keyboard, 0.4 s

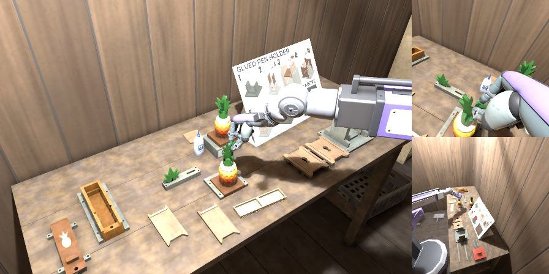R 78 597 717, -30 93 -20, -58 -1 81, 0, tips 17 46 121, 17 61 122, 6 37 82, -8 28 64, -17 31 57. Base. Camera 756, 0 62 79, 100 1 0

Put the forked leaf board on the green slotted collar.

> f7
